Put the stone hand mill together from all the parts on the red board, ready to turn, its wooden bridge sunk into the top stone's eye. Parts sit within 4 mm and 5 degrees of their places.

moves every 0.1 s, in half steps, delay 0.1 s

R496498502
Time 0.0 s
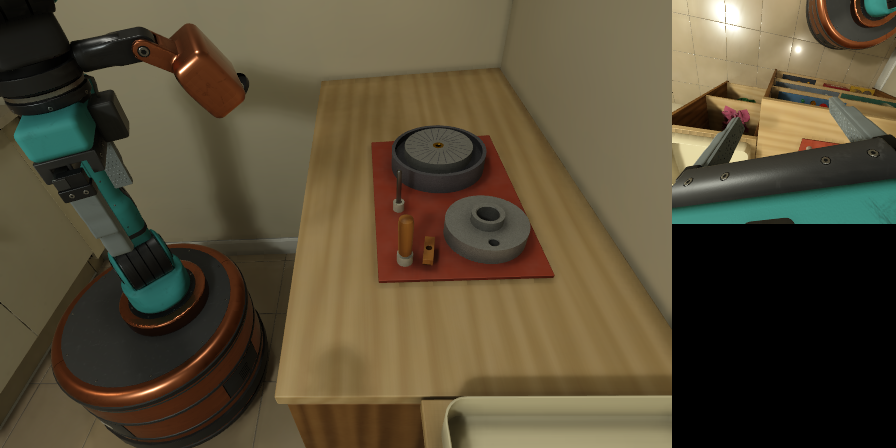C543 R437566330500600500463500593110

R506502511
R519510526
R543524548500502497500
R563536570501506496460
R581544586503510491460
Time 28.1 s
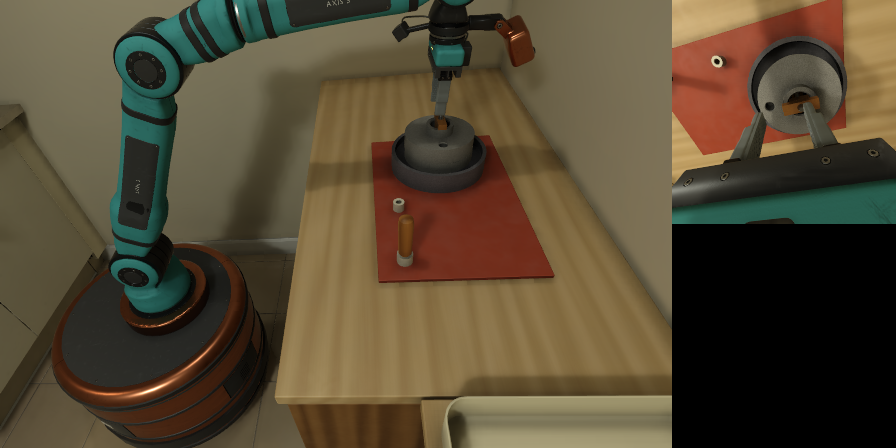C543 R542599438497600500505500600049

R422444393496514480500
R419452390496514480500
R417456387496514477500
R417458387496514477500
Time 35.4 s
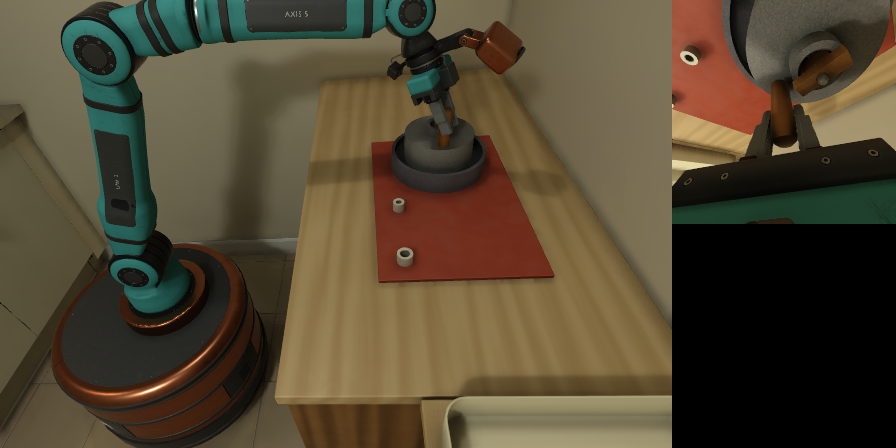C543 R548608431536590478553500585025

R500508500
R500498500
R500496500
hold
hold
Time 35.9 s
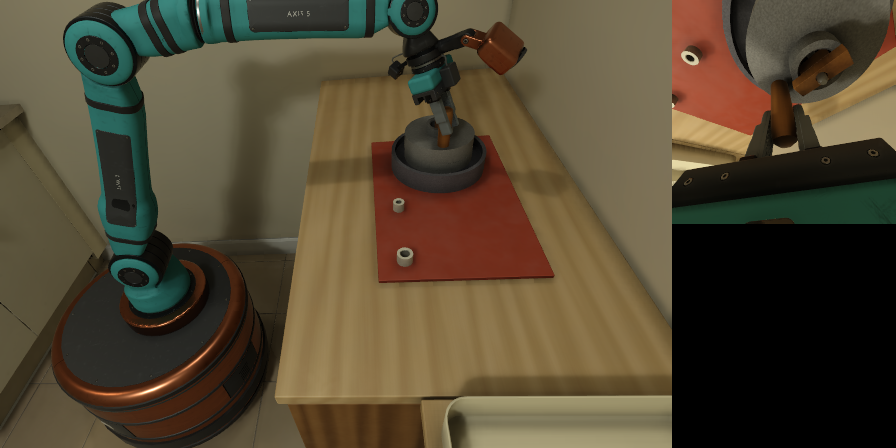C543 R549609431535591478553501585025

hold
R497496500500500497524
hold
hold
hold
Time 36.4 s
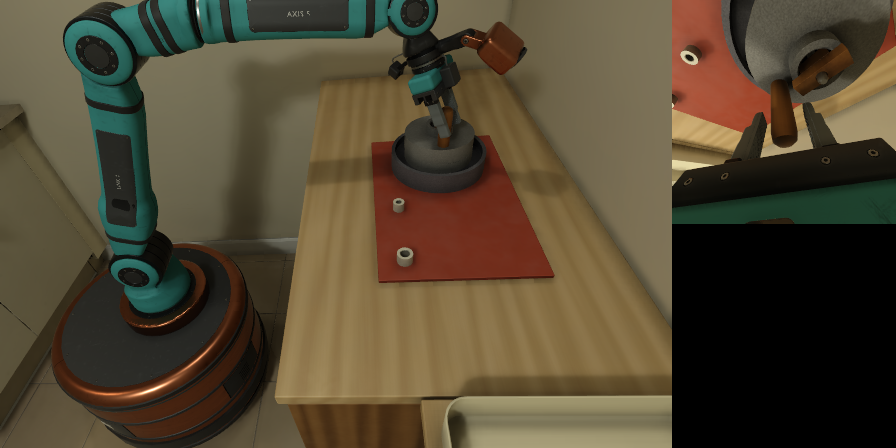C543 R549608431536591478553500585049

hold
hold
R492480506
R485460510
R472432518
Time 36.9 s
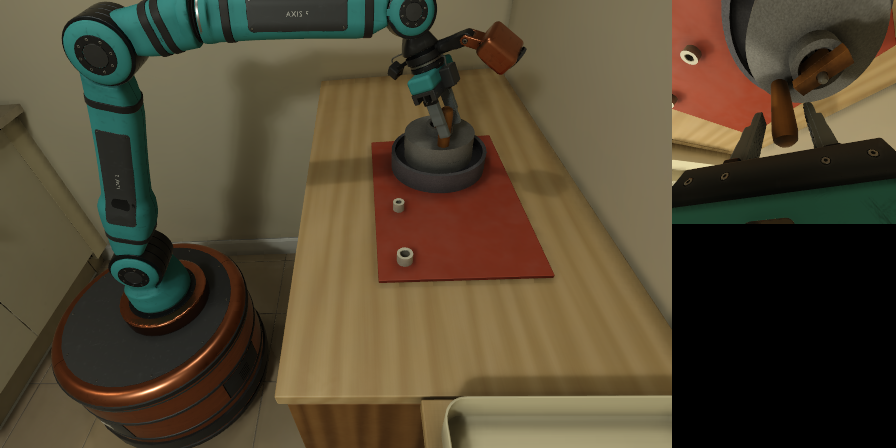C543 R548608431536591478553500585049

R463410523
R457396526
R456392527
R463408523
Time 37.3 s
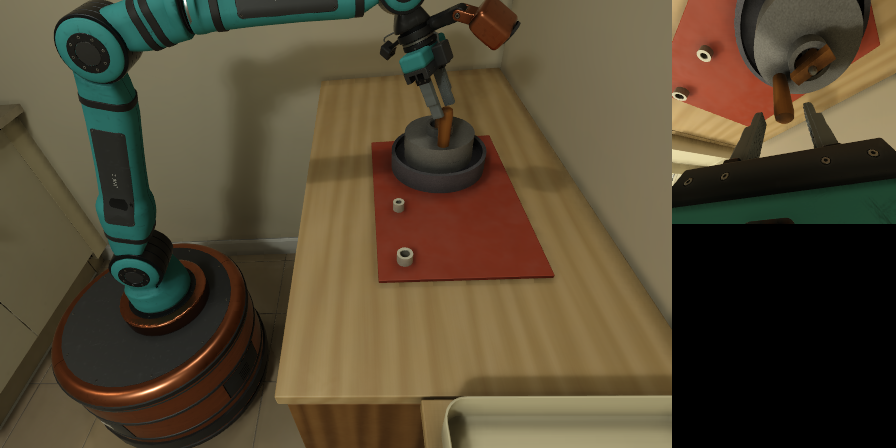C543 R544597433536591478553500585049

R470426518
R479452511
hold
hold
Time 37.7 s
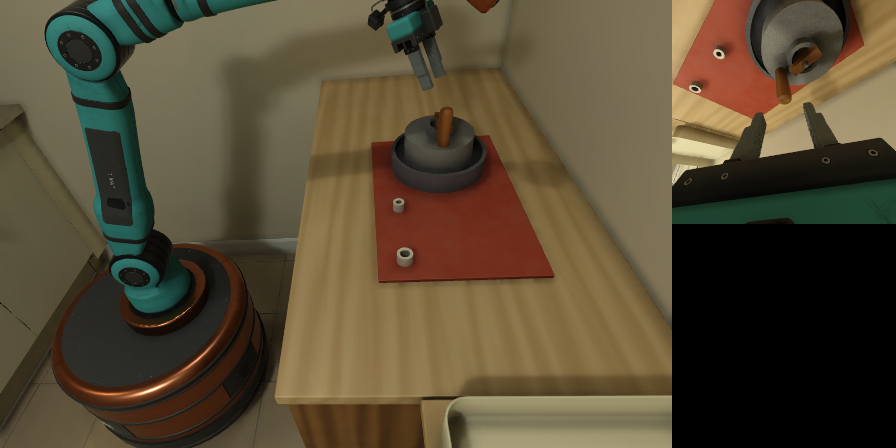C543 R539585436536591478553500585049

hold
hold
hold
hold
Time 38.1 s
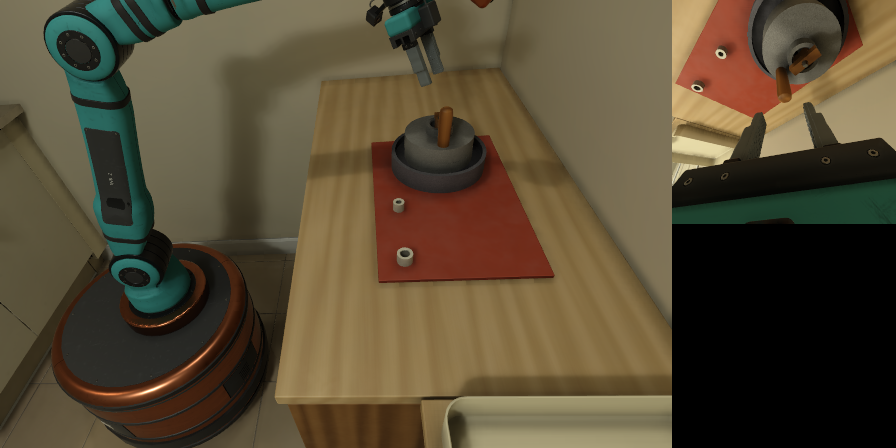C543 R539584437536591478553500585049

hold
hold
hold
hold
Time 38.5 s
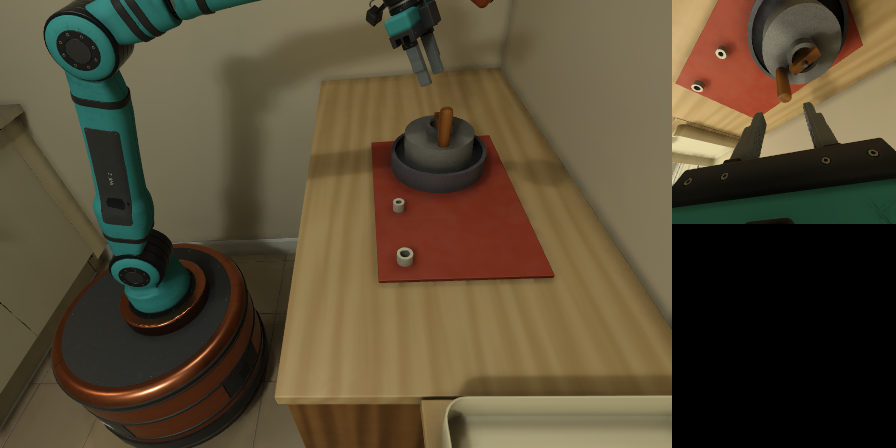C543 R539583437536591478553500585049

hold
hold
hold
hold
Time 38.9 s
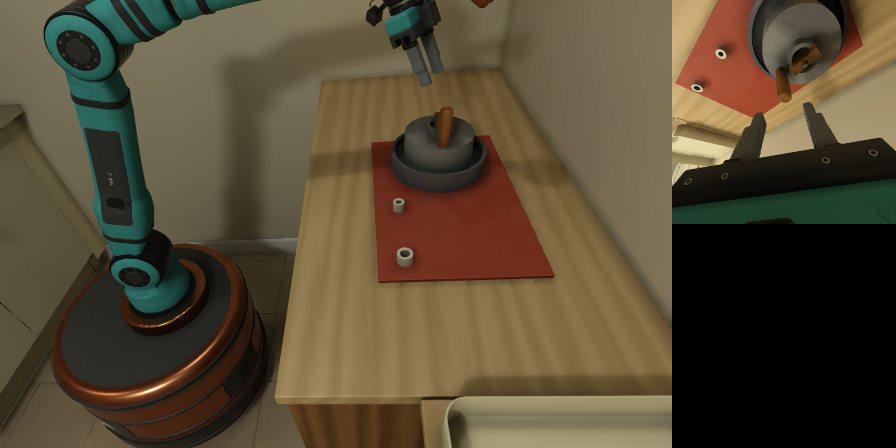C543 R539583437536591478553500585049

done
